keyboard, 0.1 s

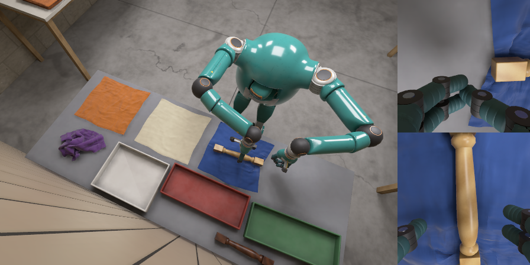R 249 1033 358, 0 100 0, 33 0 94, 80, tips 0 -48 146, 12 49 147, -12 49 147. L 424 1007 297, -1 100 1, -91 -1 41, 0, tips 0 4 145, 12 -4 146, -12 -5 146. Base. Camera 1116, 2 91 42, 100 -2 0

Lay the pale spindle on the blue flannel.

R> d1 f4 s1 x8 index 0 -1 0 middle 0 -1 0
